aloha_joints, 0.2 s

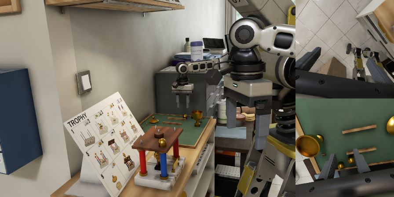R joints 111 120 -115 113 78 -87 -63, 214 -529 111, 0 0 -100, 86 -51 0, 41. L joints 138 77 -118 117 -72 102 -140, 342 344 305, 0 0 -100, 0 -100 0, 110. Torso joints 436. Base. Camera 629 843 535, -15 -96 -25, -98 17 -6
[2.409, 1.340, -2.062, 2.045, -1.260, 1.782, -2.448, 1.00, 1.931, 2.098, -2.008, 1.979, 1.363, -1.527, -1.105, 0.37, 0.436, 0.000, 0.000, 0.000]

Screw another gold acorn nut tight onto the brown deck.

[2.408, 1.340, -2.062, 2.045, -1.261, 1.781, -2.449, 1.00, 1.915, 2.122, -1.996, 1.837, 1.366, -1.491, -1.465, 0.37, 0.437, 0.000, 0.000, 0.000]
